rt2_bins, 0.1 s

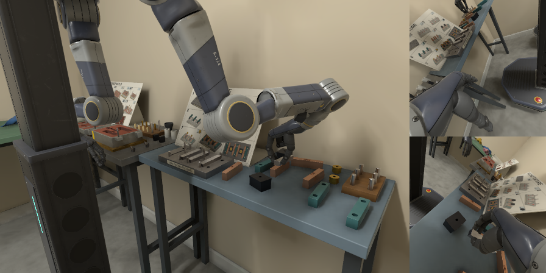R 407 -305 902, 1 4 -100, 0 100 4, 13, tips 15 33 124, 24 60 125, 7 61 125, -10 42 56, -22 41 51. L 53 321 837, 0 0 -100, -70 71 0, 96, tips 15 12 123, 21 -106 124, 4 -106 125, -13 -107 122, -28 -104 102. Base. Camera -251 -640 1203, 68 67 -30, 69 -72 -4

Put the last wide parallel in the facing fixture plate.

0 125 141 138 128 126 129 254 128 128 128 128 128 128 128 128 128 128 128 128 128 128 128 128 128 128 128 128 128 0 128 128 128 128 128 128 128 128 128 128 128 128 128 128 128 128 128 128
